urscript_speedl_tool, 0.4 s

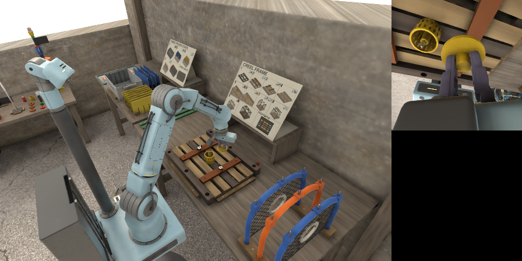R 68 794 924, -1 100 1, 90 1 -45, 16. Base. Camera 950, -5 60 80, 100 8 0

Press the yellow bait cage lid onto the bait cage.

speedl(in_tool([-0.008, -0.166, 0.057, 0.01, -0.02, -0.02]), a=5)
rq_move(255)
set_base([0.000, 0.000, 0.000])
